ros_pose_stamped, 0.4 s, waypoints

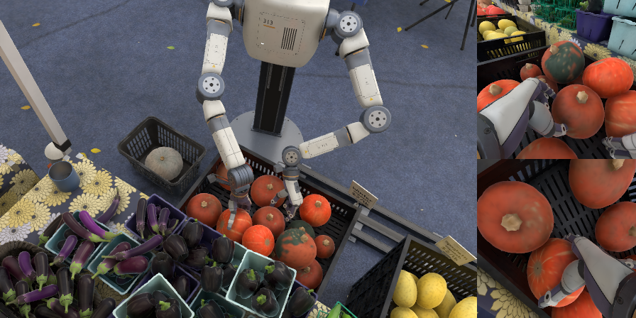R 706 -6 682, 77 8 -63, -64 2 -77, 96, tips 17 -18 119, 21 124 111, 3 125 115, -13 121 113, -29 115 95. L 620 155 688, 48 -36 -80, -56 -83 4, 40, tips 12 -8 124, 15 -81 126, 6 -44 65, -10 -42 58, -21 -41 53. Base. Camera 1269 101 2006, -53 -10 -84, -25 97 5
right_pose: {position: {x: 0.7061, y: -0.0063, z: 0.6816}, orientation: {x: -0.645, y: 0.633, z: -0.275, w: 0.329}}
right_gripper: {position: 0.0960}
right_thumb: {thumb_x: 0.0167, thumb_y: -0.0181, thumb_z: 0.1190}
right_index: {index_x: 0.0213, index_y: 0.1240, index_z: 0.1113}
right_middle: {middle_x: 0.0034, middle_y: 0.1245, middle_z: 0.1148}
right_ring: {ring_x: -0.0128, ring_y: 0.1209, ring_z: 0.1130}
right_little: {little_x: -0.0285, little_y: 0.1147, little_z: 0.0945}
left_pose: {position: {x: 0.6202, y: 0.1545, z: 0.6884}, orientation: {x: 0.909, y: -0.271, z: 0.297, w: 0.111}}
left_gripper: {position: 0.0397}
left_thumb: {thumb_x: 0.0123, thumb_y: -0.0077, thumb_z: 0.1242}
left_index: {index_x: 0.0146, index_y: -0.0808, index_z: 0.1256}
left_middle: {middle_x: 0.0062, middle_y: -0.0441, middle_z: 0.0652}
left_ring: {ring_x: -0.0098, ring_y: -0.0423, ring_z: 0.0583}
left_little: {little_x: -0.0211, little_y: -0.0411, little_z: 0.0529}
base: {forward: 0.0000, left: 0.0000, turn_left: 0.000}

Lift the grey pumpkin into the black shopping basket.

right_pose: {position: {x: 0.7063, y: -0.0062, z: 0.6845}, orientation: {x: -0.610, y: 0.588, z: -0.351, w: 0.397}}
right_thumb: {thumb_x: 0.0126, thumb_y: 0.0080, thumb_z: 0.1259}
right_index: {index_x: 0.0201, index_y: 0.1047, index_z: 0.1194}
right_middle: {middle_x: 0.0045, middle_y: 0.1015, middle_z: 0.1215}
right_ring: {ring_x: -0.0108, ring_y: 0.1109, ring_z: 0.1170}
right_little: {little_x: -0.0285, little_y: 0.1148, little_z: 0.0947}
left_pose: {position: {x: 0.6228, y: 0.1531, z: 0.6868}, orientation: {x: 0.908, y: -0.272, z: 0.297, w: 0.111}}
left_gripper: {position: 0.0247}
left_thumb: {thumb_x: 0.0153, thumb_y: -0.0137, thumb_z: 0.1242}
left_index: {index_x: 0.0156, index_y: -0.0772, index_z: 0.1250}
left_middle: {middle_x: 0.0062, middle_y: -0.0441, middle_z: 0.0662}
left_ring: {ring_x: -0.0098, ring_y: -0.0423, ring_z: 0.0593}
left_little: {little_x: -0.0211, little_y: -0.0411, little_z: 0.0539}
